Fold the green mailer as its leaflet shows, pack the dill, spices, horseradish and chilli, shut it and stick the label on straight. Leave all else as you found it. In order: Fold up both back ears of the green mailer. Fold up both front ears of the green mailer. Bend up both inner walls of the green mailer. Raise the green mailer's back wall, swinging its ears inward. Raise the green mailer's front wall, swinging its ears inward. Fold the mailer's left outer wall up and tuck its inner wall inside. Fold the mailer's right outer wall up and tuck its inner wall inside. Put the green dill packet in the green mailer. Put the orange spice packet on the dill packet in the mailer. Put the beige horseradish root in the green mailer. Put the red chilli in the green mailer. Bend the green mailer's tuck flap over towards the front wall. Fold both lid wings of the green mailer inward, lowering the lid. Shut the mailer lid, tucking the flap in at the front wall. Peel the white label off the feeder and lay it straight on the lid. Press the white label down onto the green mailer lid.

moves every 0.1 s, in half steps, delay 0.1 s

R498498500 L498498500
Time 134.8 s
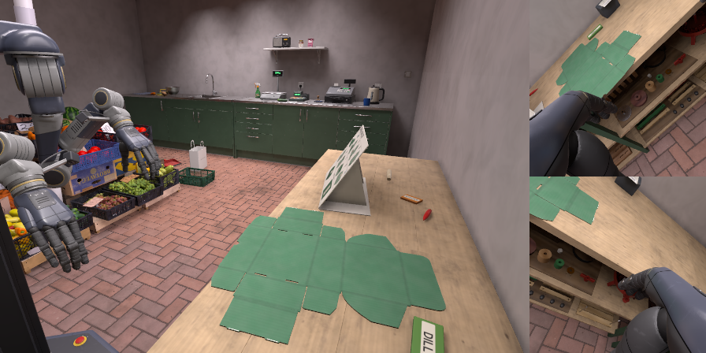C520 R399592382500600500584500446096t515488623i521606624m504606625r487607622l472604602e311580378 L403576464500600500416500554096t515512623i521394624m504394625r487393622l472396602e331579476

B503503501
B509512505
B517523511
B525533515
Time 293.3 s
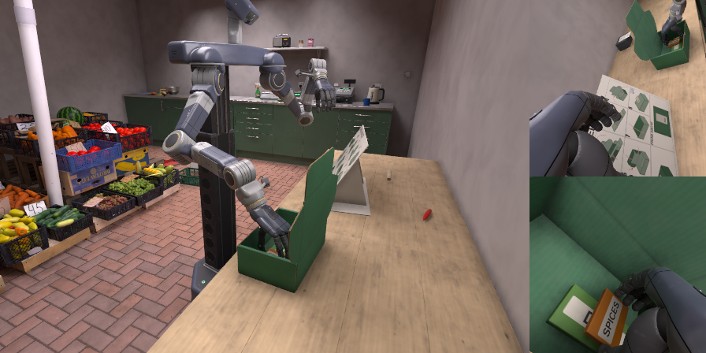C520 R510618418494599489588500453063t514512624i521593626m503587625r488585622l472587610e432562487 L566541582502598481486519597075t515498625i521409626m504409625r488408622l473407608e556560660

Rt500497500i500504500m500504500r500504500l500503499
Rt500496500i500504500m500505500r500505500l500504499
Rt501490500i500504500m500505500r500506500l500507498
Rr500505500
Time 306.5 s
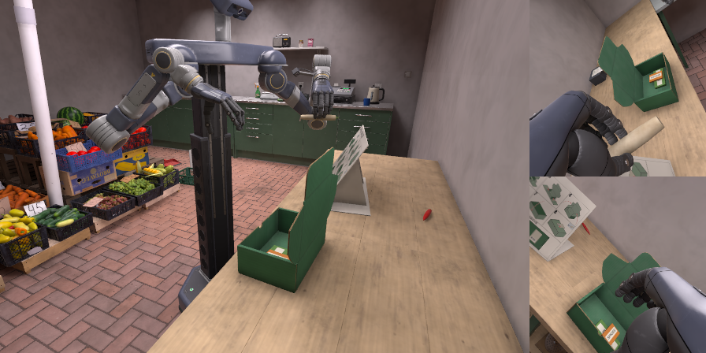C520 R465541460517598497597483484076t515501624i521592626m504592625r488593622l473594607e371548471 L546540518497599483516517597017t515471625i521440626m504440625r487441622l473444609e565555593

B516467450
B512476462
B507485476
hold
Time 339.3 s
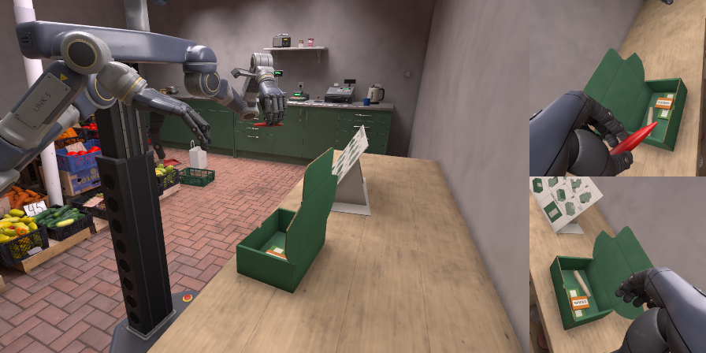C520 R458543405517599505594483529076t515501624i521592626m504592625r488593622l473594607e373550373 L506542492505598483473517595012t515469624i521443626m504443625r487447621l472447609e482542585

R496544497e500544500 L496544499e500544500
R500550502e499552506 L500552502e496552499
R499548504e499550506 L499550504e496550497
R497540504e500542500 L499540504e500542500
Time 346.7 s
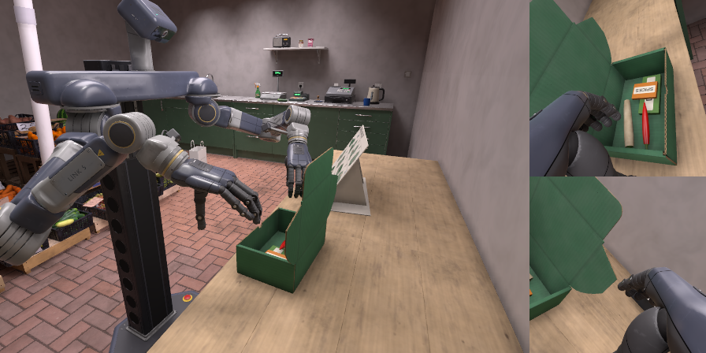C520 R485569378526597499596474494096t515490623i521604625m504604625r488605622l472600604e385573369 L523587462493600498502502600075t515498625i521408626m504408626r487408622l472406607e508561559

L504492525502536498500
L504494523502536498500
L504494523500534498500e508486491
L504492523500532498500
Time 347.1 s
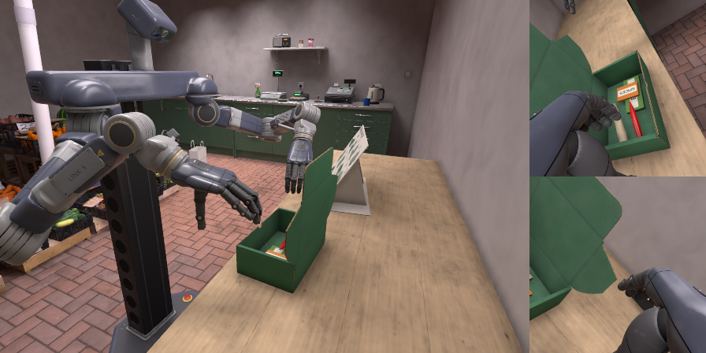C520 R485569378526597499596474494096t515490623i521604625m504604625r488605622l472600604e385573369 L524585467494600500525501597075t515498625i521408626m504408626r487408622l472406607e509560558

L501496516502520498500
L499498506
hold
hold
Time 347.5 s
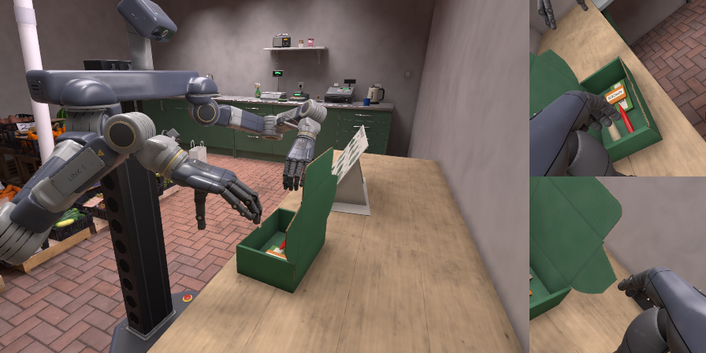C520 R485569378526597499596474494096t515490623i521604625m504604625r488605622l472601604e385573369 L525585470495600502540500592075t515498625i521408626m504408626r487408622l472406607e510558557

R538490503498506498500 L498518500
R581482504497510495500e567470477 L498536502
R597480505497510493500e581466480 L500540502
R597480505499512492500e581470488 L500536502
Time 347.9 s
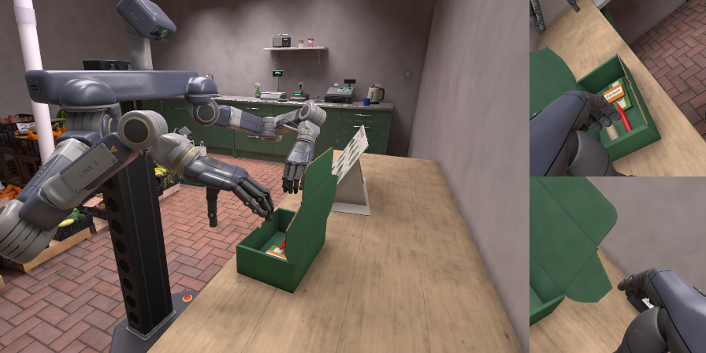C520 R497567378528596497596472490096t515490623i521604625m504604625r488605622l472601604e397568366 L525590470495600502540500592075t515498625i521408626m504408626r487408622l472406607e509562558

R595478505499512492500 L498528502
R590478506497512493500 L496522501
R587482515497512493500 L496520501
R580488530499512494500 L498518500
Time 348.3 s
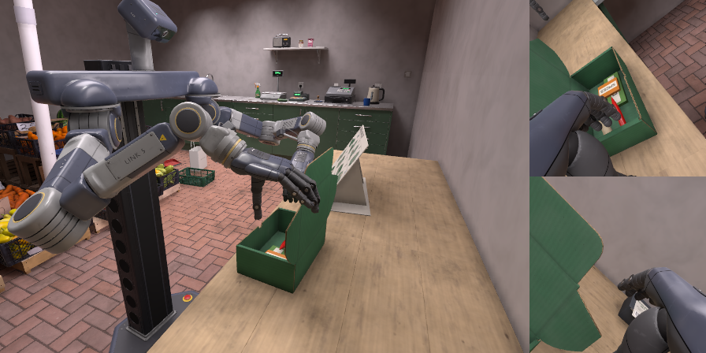C520 R518563380531595493593468482096t515490623i521604625m504604625r488605622l472601604e415562366 L525596470495600502539500592075t515498625i521408626m504408626r487408622l472406607e507565558

R566494552499514496500e574480519 L498516500
R554500573498516498500l500502499e575480525 L498516502
R546504581498516498500e577484534 L498514502
R542506583498514498500e571488537 L498512502
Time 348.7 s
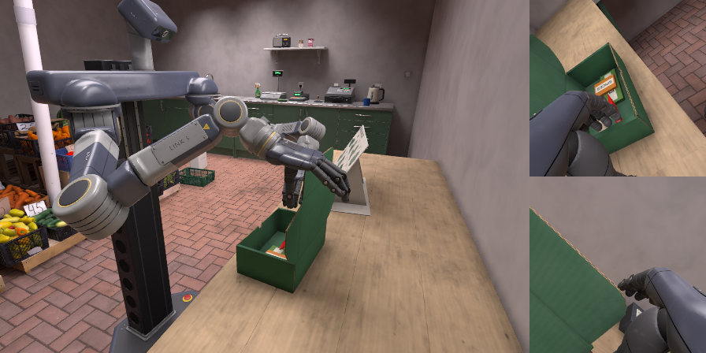C520 R531562390532594490590466474096t515490623i521604625m504604625r488605622l472601604e427559370 L525599470495600502540500592075t515498625i521408626m504408626r487408622l472406607e507567558

R534512573498508498500e555496534 L498512502
R521514563499504496500e539504529 L498512500
R491510553496502489500e512518514 L498508500
R463506548493500482500e489526502 Lm500499500
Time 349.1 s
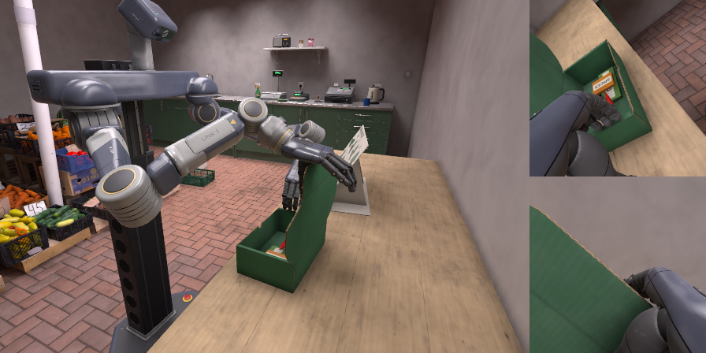C520 R538565408534593486587463467096t515490623i521604625m504604625r488605622l472603603e440558378 L525602470495600501540501592075t515498625i521408626m504409625r487408622l472406607e506568558

R450506540492500476500
R449510536490498474500
R456520529489498470500
R468530521488500467500e455556502 Lm500498501
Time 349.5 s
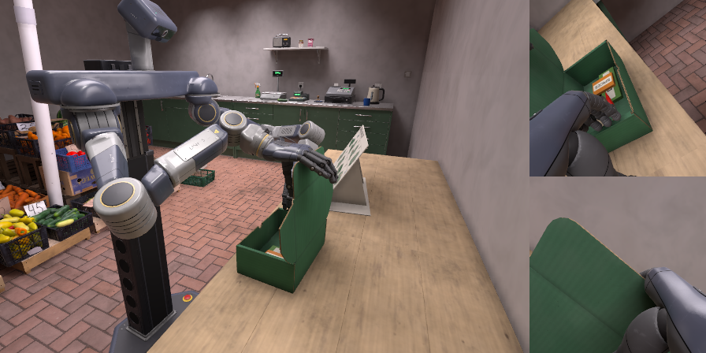C520 R529566416551583480578445471096t515490623i521604625m504604625r488605622l472603603e433568378 L525602470495600501540501592075t515498625i521408626m504409624r487408622l472406607e506568558

R482544511488500467500e452558506
R497560504489500468500i501499500e449564513
R513570494491500468500 Lm501499501
R520562489490498466500
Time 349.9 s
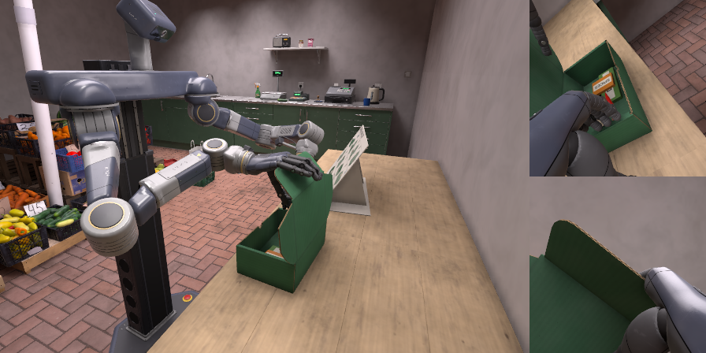C520 R526573418571565472561424478096t515490623i521603625m504604625r488605622l472603603e423580380 L525602470496600501539501592075t515498625i521408626m504408625r487408622l472406607e506568558

R522546488489498468500i500501500
R525530486489498470500
R520522489492500478500 Lm499499502
R514516492496500487500i500494502
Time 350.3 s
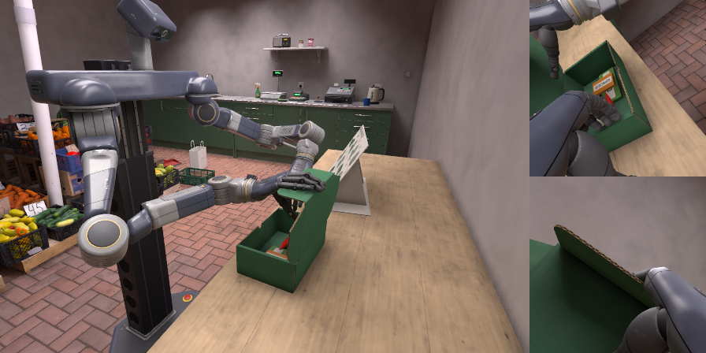C520 R531579416584544468541410485096t515490623i521609623m504605625r488605622l472603603e419587384 L525602470496600501540501592075t515498625i521408626m505408625r487408622l472406607e506568558

R507510493500500498500
R499502494503500509500i500493502r500499500l500501500
R489484492509500520500i500492503m500498500e503482484 Lm499498501
R482468489513500531500
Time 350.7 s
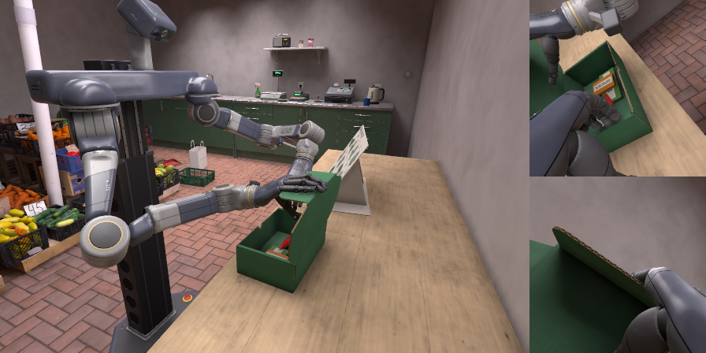C520 R531579416584544468542410485096t515490623i521607624m504605625r488605622l472603603e419586382 L525602470495600500540501592075t515498625i521408626m505408626r487408622l472406607e506568558

R475460479512496535500i499494502
R471458470511492532500i499500500m500501500
R470458454511486530500i500503499 Lm498499500
R469460448509484528500i500504499e458416438
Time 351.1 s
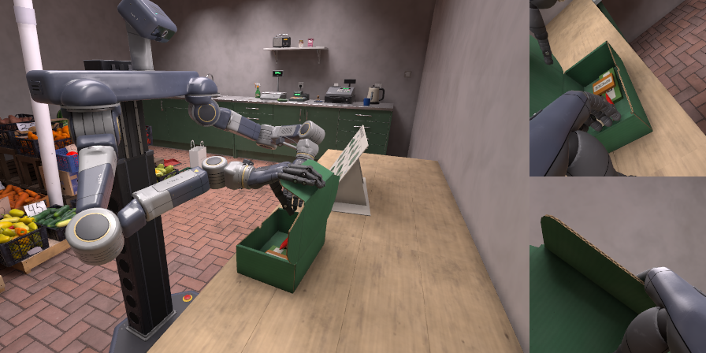C520 R526571411571566476563425480096t515490623i521601626m504604625r488605622l472602603e416574373 L525602470495600500540502592075t515498625i521408626m504408626r487408622l472406607e506568558

R478474466505490517500
R492492490503496507500
Lm499498501
hold
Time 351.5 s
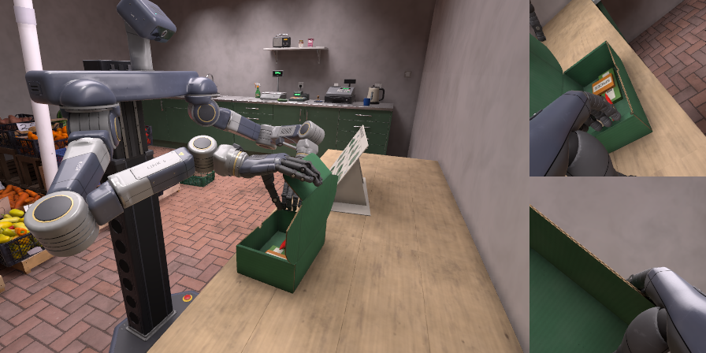C520 R522567405565574483572433482096t515490623i521604625m504605625r488605622l472602603e412567368 L525602470495600501540501592075t515498625i521408626m504409625r487408622l472406607e506568558

Lm499498501
hold
Rl500501500
hold
hold
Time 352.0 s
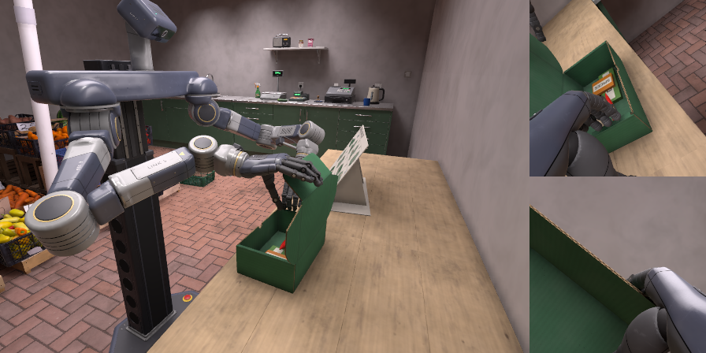C520 R522567405565574483572433482096t515490623i521604625m504605625r488605622l472603603e412567368 L525602470495600501540501592075t515498625i521408626m504408625r487408622l472406607e506568558

R494502487500498500500 L500482502m499497501
R488504474502496502500 L501460504e512472500
R483502469 L507450516m500501500e511468508
R481502470500496502500 L516454535e503474515
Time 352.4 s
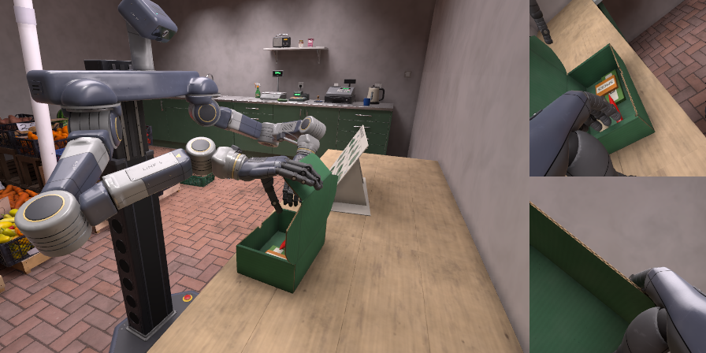C520 R520568400564575484573434483096t515490623i521604625m504605625r488605622l472603603e407566366 L526595472495600502540500592076t515498625i521408626m503406626r487408622l472406607e507564559

R483502473499496504500 L525460553e496480524
R487502471501496504500 L532464562m501501500e493480525
R487502469 L534468561500498500500e494482523
R485502469502498502500 L529472552e495484519
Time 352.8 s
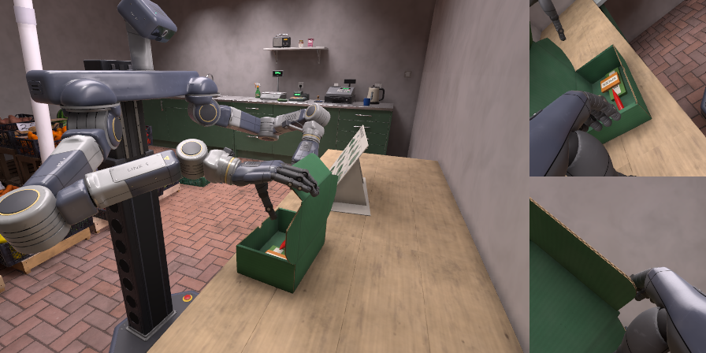C520 R518568395563577486575436484096t515490623i521604625m504605625r488605622l472603603e401563364 L532588483495600502539500592075t515498625i521408626m504408626r487408622l472406607e506561563

R485502469500496502500 L524478537498494500500e496490513
R485502469499496504500 L523484520494488499500e494496511
R485504471501496504500 L525486508490484498500
R485504469 L526488501487478496500
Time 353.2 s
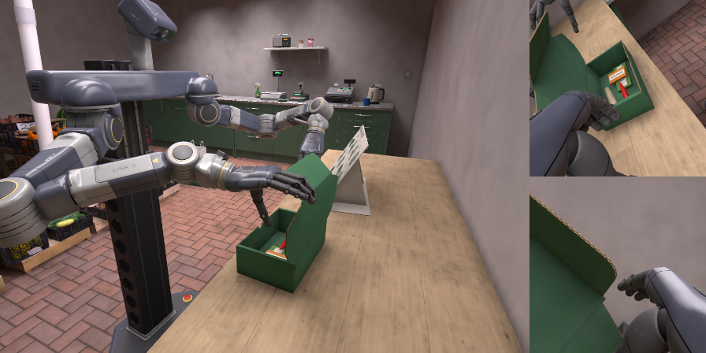C520 R515569387561578489577438487096t515490623i521604625m504605625r488605622l472603603e392557362 L539583489496600497531504595075t515498625i521408626m504408626r487408622l472406607e504559568

R487504469500498502500 L526492490485474495500
R487506469500498502500t500508501i500495500m500496500r500496500l500499501 L525492484484472497500
R489508470502498502500t500509501i500488500m500488500r500489500l500493504 L524492482484472497500
R491508470502498502500i500495500m500488500r500489500 L521496483485474495500
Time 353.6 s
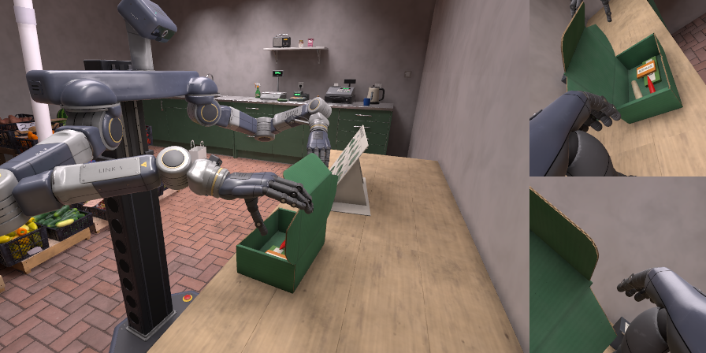C520 R513571381560579489578439487092t515494624i521600625m504602625r488602622l472603603e388554362 L544582487500599486514514598075t515498625i521408626m504408626r487408622l472406607e502562569

R493506472t500505500i500495500m500495500r500496500l500496502 L521496483485476495500
R493508470500498502500r500498500l500497501 L521494483485476495500e487516506
R495510473t500507500i500494500m500499500 L521494483485474495500
R495510471t500503500i500499500r500498500 L519496483487474496500
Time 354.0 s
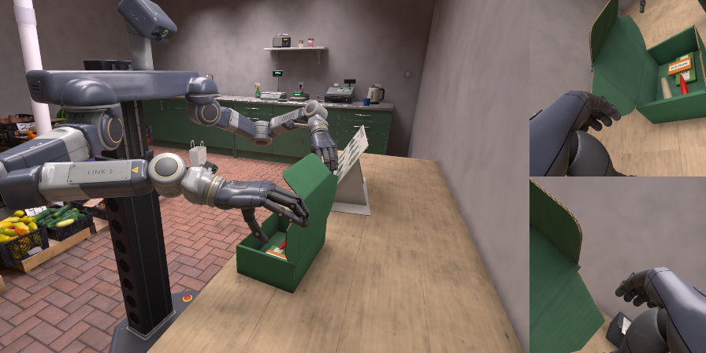C520 R511573374559580491579440489075t515502624i521591625m504594625r488593622l473592608e384548361 L550581482508596474493526596075t515498625i521408626m504408626r487408622l472406607e498568571

R497512469t500499500 L519496483487476496500
R499512469t500498500 L519496483484476497500
R501512474500500502500 L521494483484474497500
R504510476 L519494483485474495500
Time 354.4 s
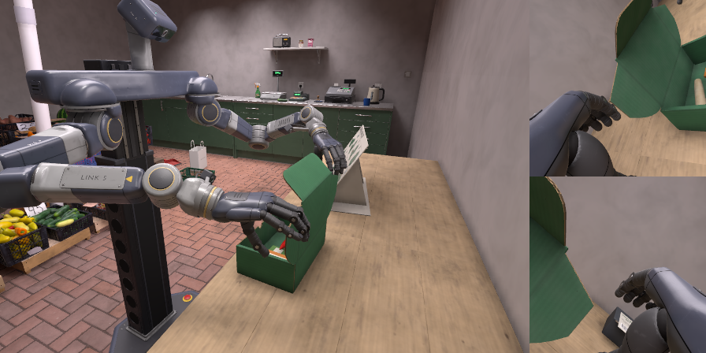C520 R512576367559581491580441489075t515502624i521592625m504592625r488592622l473590609e383545361 L556580478516593466476537590075t515498625i521408626m504408626r487408622l472406607e495573570

R509508483 L519496483487476496500
R512506488 L521498483487476496500e492514497
R518504493 L522496481485472495500
R522502500 L524494480483470495500
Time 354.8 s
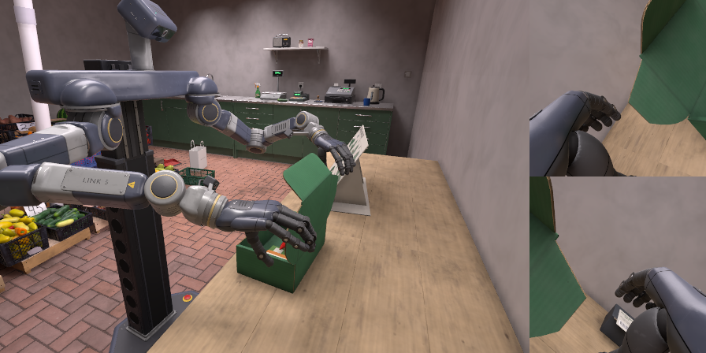C520 R515577364558581491580441489075t515502624i521592625m504592625r488592622l473590609e387544360 L561579473526588460460547579075t515498625i521408626m504408626r487408622l472406607e493577569

R522500504 L525496476483472495500
R521498508 L525496474485474495500
R519498509 L521494471487478496500
R516498515e520504500 L519494471490484498500
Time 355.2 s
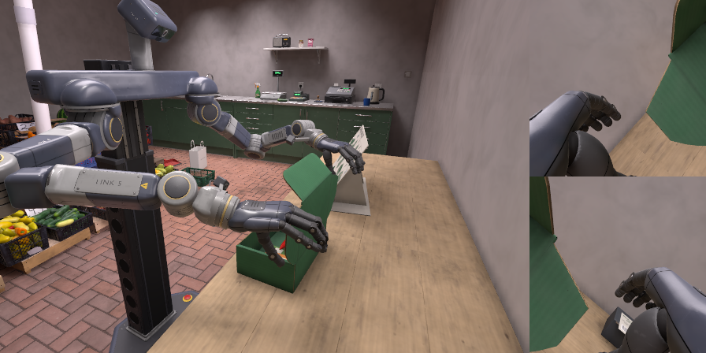C520 R520578365558581491580441489075t515502624i521592625m504592625r488592622l473590609e392546360 L568578467537582456448557563075t515498625i521408626m504408626r487408622l472406607e492582563

R513498517 L516498464496492499500
R511498520 L512500455
R509500520 L499500451
R507498518 L484498454e515504472
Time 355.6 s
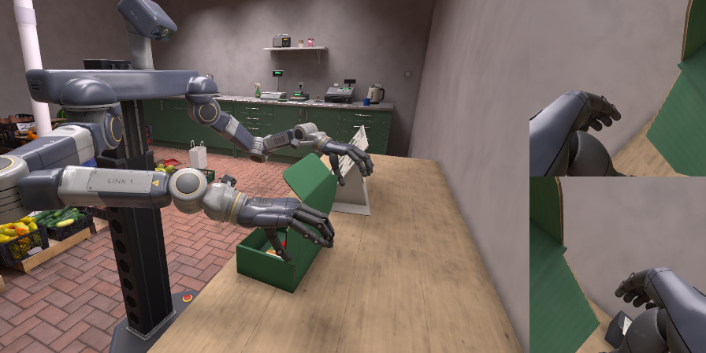C520 R523578369558581491580441488075t515502624i521592625m504592625r488592622l473590609e395548360 L570578458539581456446558561075t515498625i521408626m504408626r487408622l472406607e497583556

R502498511 L484498475e509504483
R499498506 Le503502494
L498498502
hold
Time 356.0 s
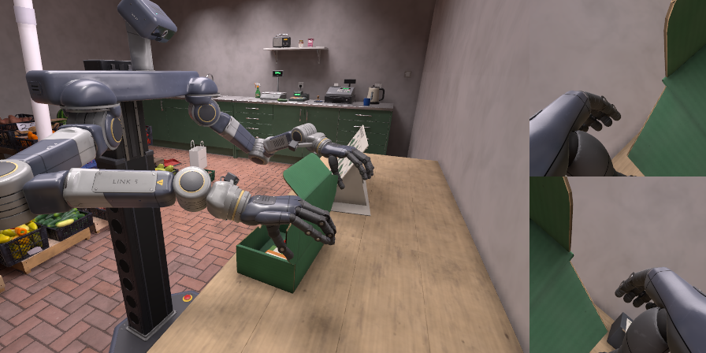C520 R523577370558581491580441489075t515502624i521592625m504592625r488592622l473590609e396549360 L569578454539581457446558561075t515498625i521408626m504408626r487408622l472406607e498583554

hold
hold
R504498511502500500500 L492498490498500500500
R506498523 L483496483
R495498528 L475496492
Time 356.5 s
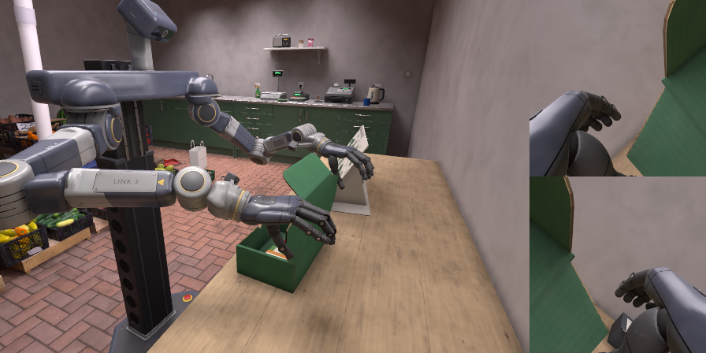C520 R524578371558581491580441488075t515502624i521592625m504592625r488592622l473590609e396549360 L568578453539581456446559560075t515498625i521408626m504408626r487408622l472406607e498584553

R481498527 L467498502
R474496532 L458498507
R471496538 L453498504
R476498546t505501501 L448498497t505499500e482518499
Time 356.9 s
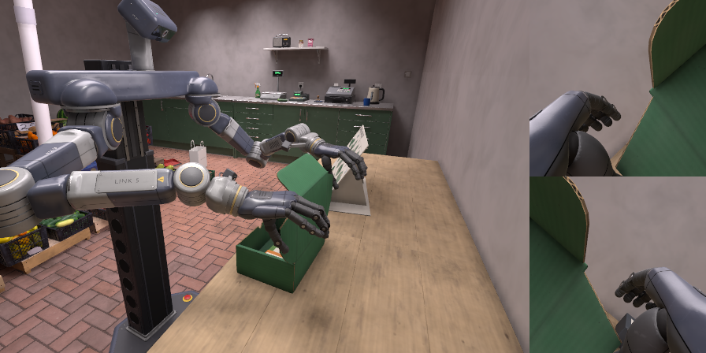C520 R521577376558581491580441488076t511501624i521592625m504592625r488592622l473590609e395553361 L562577453539581456446559560076t511499624i521408626m504408626r487408622l472406607e495587553

R482498556502498500500t508502501 L443498488t508498501e485518493
R488496559 L445500480t511496501e489520484
R495500552504500499500t511504501 L455502478497500504500t510497501e491518480
R502502537516496499500t509504501 L469504480492504513500t508497501e496508489
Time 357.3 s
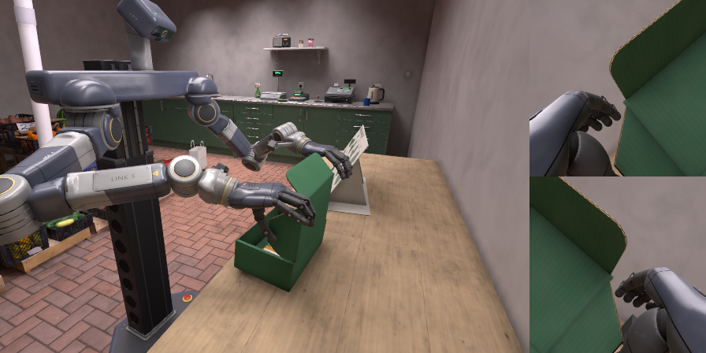C520 R516577386558581492581442489077t512500624i521592625m504592625r488592622l473590609e393557362 L551577451539581456447559560076t513499624i521408626m504408626r487408622l472406607e491591552

R504502525528492501500 L482504485486508524500
R505498519533488500500i501500500 L486500485483512527500i501500500
R506496521533486500500 L487498483483514527500t502499500
R509494528531484499500t502503500 L482496476485518526500
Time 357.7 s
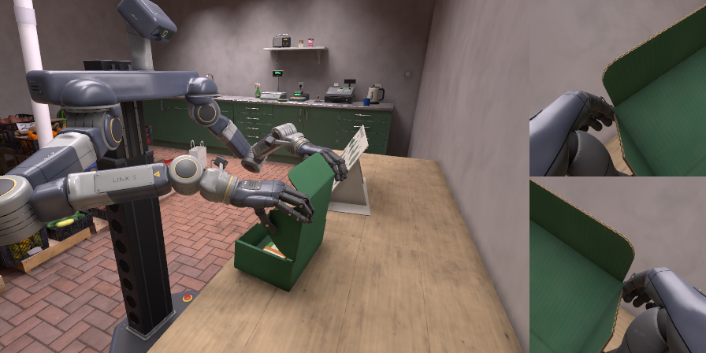C520 R517577392557581512582445482075t518501625i518591625m504592625r488592622l473590609e393554361 L547577448523580445440556557075t518498625i518409625m504408626r487408622l472406607e491591552

R509496528524484500500i503500500 L480496476488518520500t501498500i503500500
R499502528506486499500t501503500i501500500 L476502488497514506500t500499500
R489510530486488498500 L468512494504510489500i501500500
R487520528474494497500t501502501 L470522497510506477500
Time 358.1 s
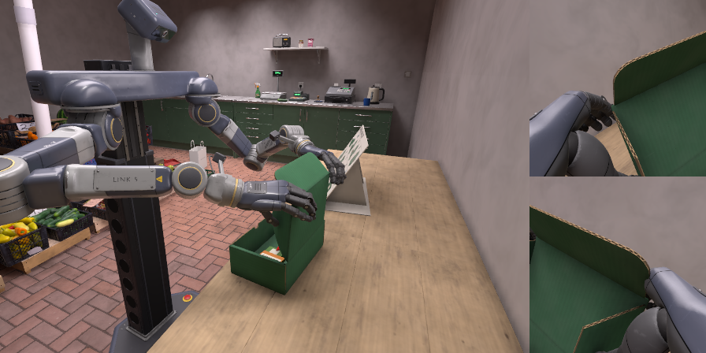C520 R518577398555579527583447486074t517502624i522591625m504592625r488592622l473591609e394548360 L542577443509579439442554561076t516499624i522408625m504408626r487408622l472406607e492590552

R495530519470500497500 L481530495513502472500t501498500
R506540509468504496500t500501500 L496540489515496472500t501498500
R513548504470504499500e519564520 L504548489514494476500i500501500e486516489
R498546510477498502500t499500500i499499500 L492546499513502482500
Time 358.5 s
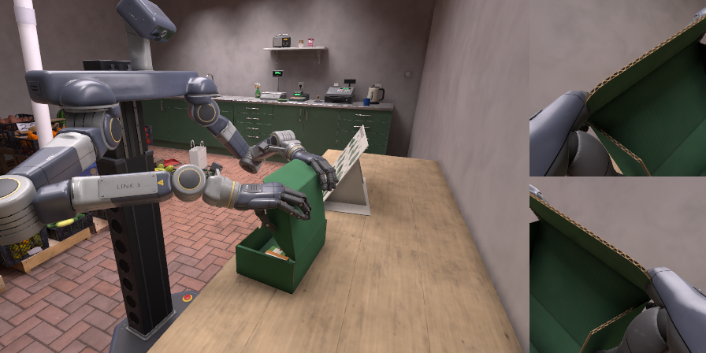C520 R517582401557581512582443497074t517503625i522592625m504592625r488592622l473591609e395559363 L539582442523581446452558566076t516499624i522407625m504408626r487408622l472406607e489593551

R475540514483492505500 L477540514512510488500i499501500
R463540514482490509500 L468538523516512491500i499501500
R462536509478492512500 L468536529522508490500
R463532504474498518500 L474532530528502491500
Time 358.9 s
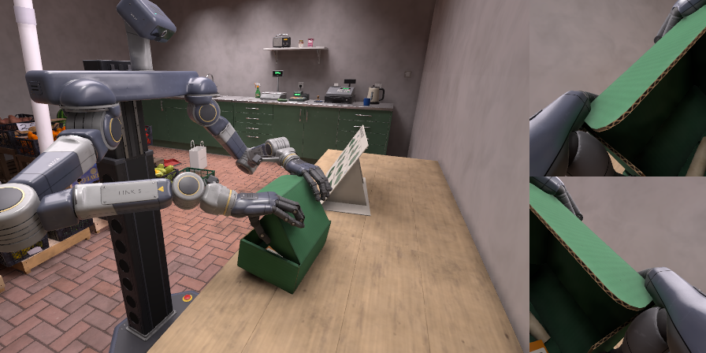C520 R511591403554584502584446511075t515502625i521592625m504592625r488592622l473591609e392560363 L534591446530584454463554576075t515498624i521408625m504408626r487408622l472406607e484594556

R463526502476502520500 L480526531530498493500t501499500
R476518500485504516500i500498501 L490516523519496495500t499500500
Rt500499499i500495501 Lt499501500
L500500502502500500500
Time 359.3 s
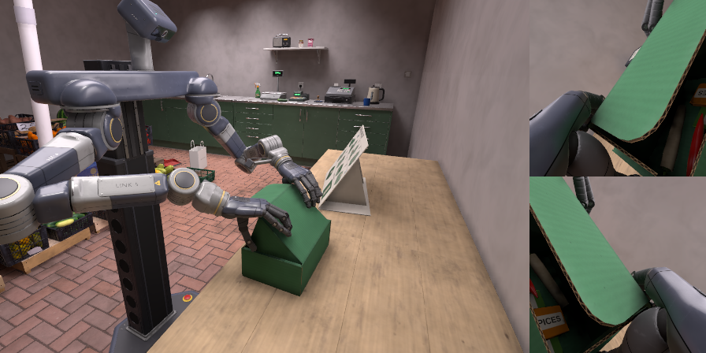C520 R505596403544589489589458517077t516503625i521597625m504592625r488592622l473591609e393556362 L531596451534588468465543583075t516497624i521407625m504408626r487408622l472406607e483594557

Rt499499500i500493501 Lt499501500
Ri501492501 L498500502i500503501
R497498495t499506500i500496501m500496500r500496500l499496501 L498500502i500503501
R485478481502502500500t500511500i500498501m500488500r500489500l500490501
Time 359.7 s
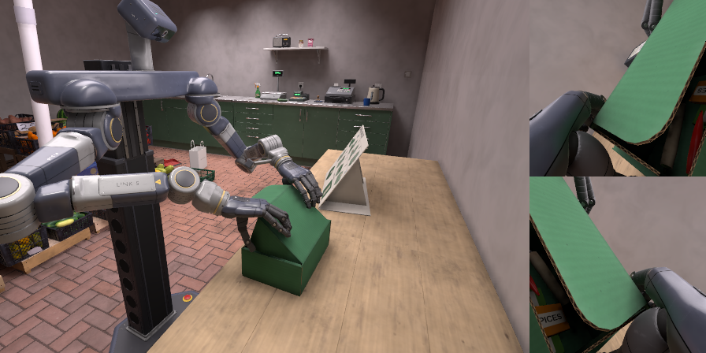C520 R505596403544589489589458517077t515502624i521596625m504592625r488592622l473591609e393556362 L531596451534589469465543583076t515498624i521407625m504408626r487408622l472406607e484594557

R475454469506506503500t500511500i500499500m500488500r500489500e470430487 Li500503500
R473430479513512504500t500501500i500499500m500501500r500498500l500502499e481416491
R476416500519518505500t500504500i500494500m500502500r500499500l499504499e491420494
R482422521519518505500t500503500i500494500m500496500r500496500l500498499e505444497
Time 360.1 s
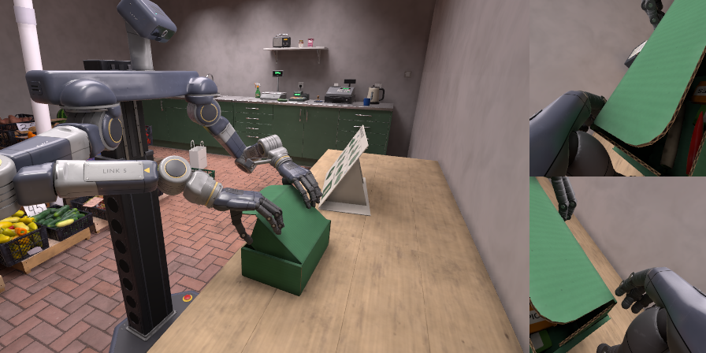C520 R501587398542590492591459510061t515512625i521593625m504582625r488582622l473582610e388544360 L531596451534589469465543583075t515498624i521408625m504408626r487408622l472406607e484594557

R489438539519516505500i500489500m500495500l500497500
R499462561516512503500t500503500i500489500m500495500l500497500
R510482579511506498500t500503500i500499500m500499500e569524498
R516494592509504495500t500509499i500501500m500497500e587528501
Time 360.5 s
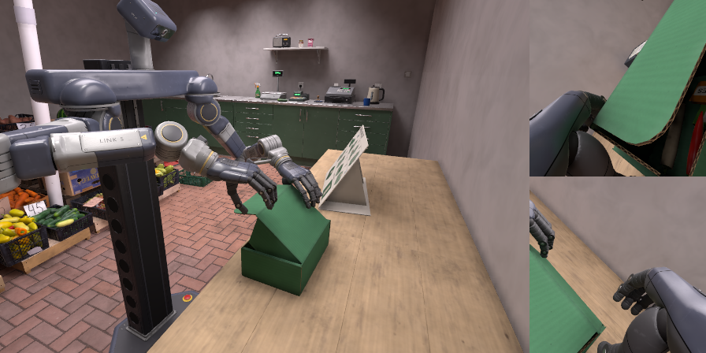C520 R499574407538592500592462494051t515515625i521581626m504580625r488579622l473582609e392537359 L531596451534589469465543583075t515498624i521408625m504408626r487408622l472406607e483594557

R518498595509502495500t500500499i500498500m500499500e599528514
R526498594507502497500t500503500i500493500m500498500e610526522
R533502591t500496501i500496500m499500500e616514531
R534508581500500498500m500501500e603514537
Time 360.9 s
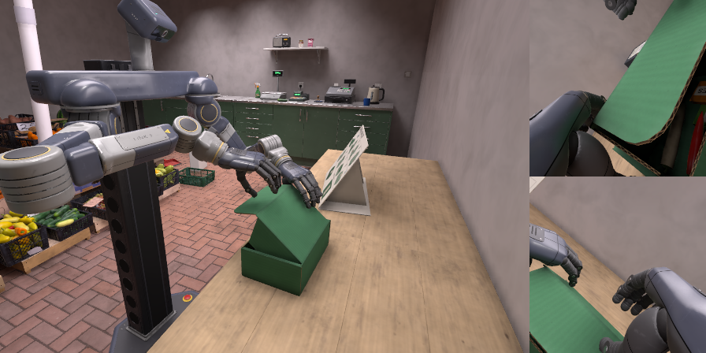C520 R504573430541591506591460489044t515519624i521578626m504577625r488578622l473580609e420543364 L531596451534589469465543583075t515498624i521408625m504408626r487408622l472406607e484594557

R531514568499500496500t500497500m500501500e583516537 L501498506i500503501
R520526538500500490500e541526523 L510492522
R508532510499500484500 L522484536501500504500
R500522498498500487500 L531484534500500514500i500503500
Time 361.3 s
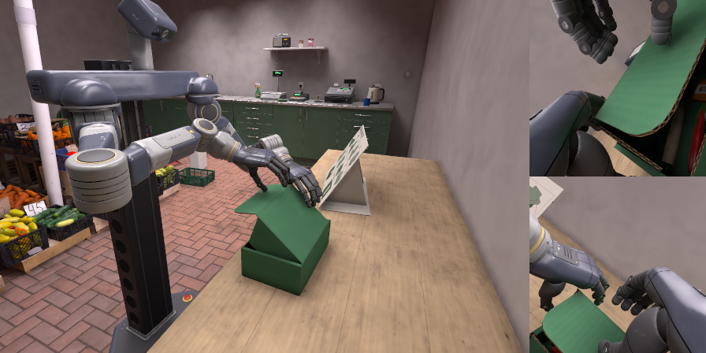C520 R510577441545589505589455489047t515516624i521578626m504578625r488578622l473580609e430549369 L533595454533589469464543583075t515498624i521409626m504408626r487408622l472406607e484592560

L539490521496502522500i500500499
L543496512495502528500i500498499
L543500508497502530500
L542500505497502530500e538464494
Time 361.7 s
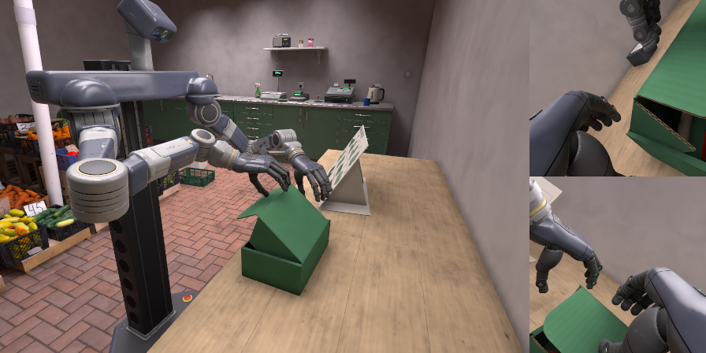C520 R510579441549587505587452489047t515516624i521578626m504578625r488578622l473580609e430551369 L541594459517593466458538583075t515498624i521409625m504408626r487408622l472406607e491585562

L540500505497500530500
L542500505496500532500
L544504504496502534500
Rt501499500 L541508497496504532500
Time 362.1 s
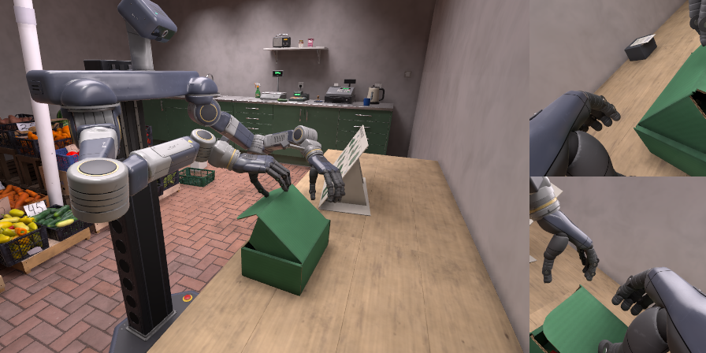C520 R510579441549587505587452489047t515516624i521578626m504578625r488578622l473580609e430551369 L549594460497593464452530582075t515498624i521409625m504408626r487408622l472406607e497580560

L534514490495506528500
L522520481497508520500
L509530473498512512500
L499544459499518504500
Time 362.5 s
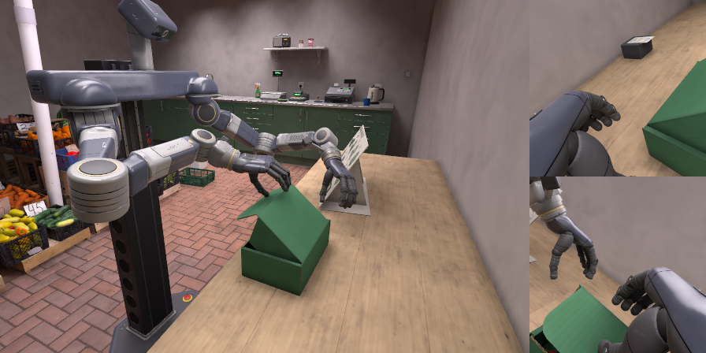C520 R511579441549587505587452489047t515516624i521578626m504578625r488578622l473580609e430551369 L556597458476589462450522584075t515498624i521409625m504408626r487408622l472406607e503577553

L491556448502520500500
L482552450500520500500e513500449
L476542461500518500500
R498500502 L468530474500516498500
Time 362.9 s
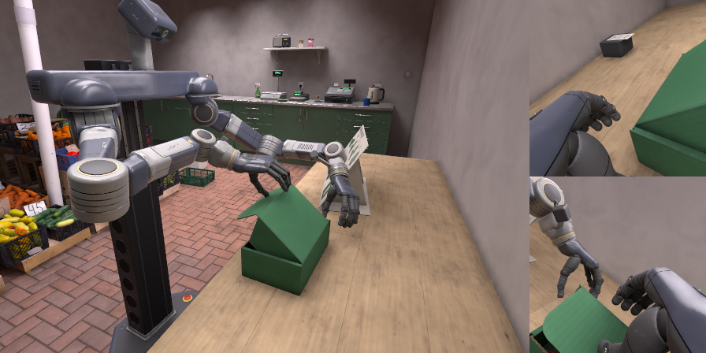C520 R511579441549587505587452489047t516516624i521578626m504578625r488578622l473580609e430551369 L554609447467588467464521591075t515498624i521409625m504408626r487408622l472406607e507577540

L462520485500512498500
Rt499500501 L473508493500506498500
L490500498500502500500
hold
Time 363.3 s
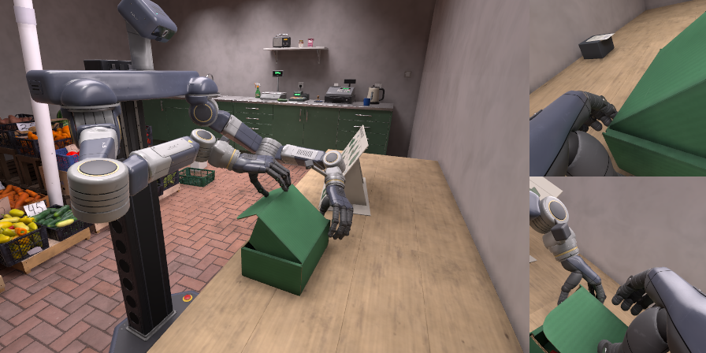C520 R510579441549587505587452489047t515516625i521578626m504578625r488578622l473580609e430551369 L548613444466589469471521593075t515498624i521409625m504408626r487408622l472406607e506579538

Rt500499500
R500500498500500498500 L498500502
R507502495500500490500
R512506492497500481500 L495498503
